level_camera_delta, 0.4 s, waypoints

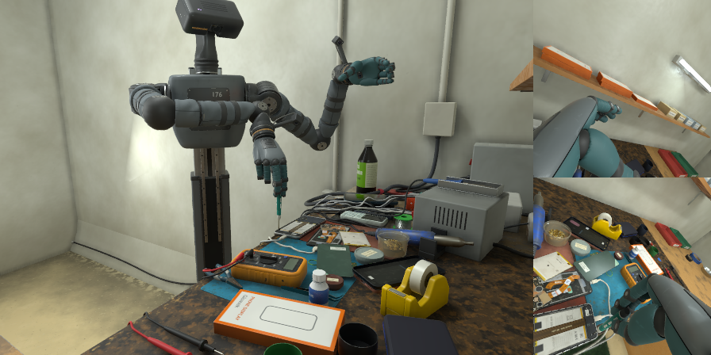R 27 222 841, 7 100 -2, 21 -3 -98, 2, tips 15 37 125, 25 55 127, 6 53 125, -10 41 59, -22 40 53. L 250 -69 923, -39 24 -89, -87 23 44, 96, tips 15 12 123, 21 -106 124, 4 -106 125, -13 -107 122, -28 -104 102. Camera 342, 0 22 98, 100 1 0

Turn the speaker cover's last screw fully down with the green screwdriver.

R499500500500513501498t501506498i499495499m500498499r500500501l500500500 L500500500500500500500
